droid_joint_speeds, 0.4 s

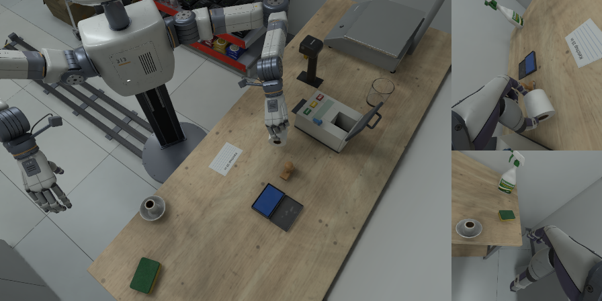R joints -15 129 24 108 105 -52 38, 534 -325 244, 0 0 -100, 100 0 0, 96, tips 15 -12 123, 21 106 124, 4 106 125, -13 107 122, -28 104 102. L joints 96 76 -90 111 74 -58 -1, 558 367 109, 20 28 -94, -82 57 0, 35, tips 15 -12 125, 16 -79 126, 6 -45 63, -10 -41 57, -22 -41 52. Torso joints 655. Base. Camera 1048 24 1008, -48 14 -87, 40 91 -8

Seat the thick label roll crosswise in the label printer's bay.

[0.00, 0.00, 0.00, 0.00, 0.00, 0.00, 0.00, 0.00, 0.000, 0.000, 0.000, 0.000, 0.000, 0.000, 0.000, 0.000, 0.000, 0.000, 0.000, 0.000, 0.000, 0.000, 0.000, 0.28, -0.01, 0.12, -0.70, 0.86, -0.27, -1.28, 0.80, 0.000, 0.000, 0.000, 0.000, 0.000, 0.000, 0.000, 0.000, 0.000, 0.000, 0.000, 0.000, -0.002, -0.004, -0.004, 0.001, 0.000, 0.000, 0.000]
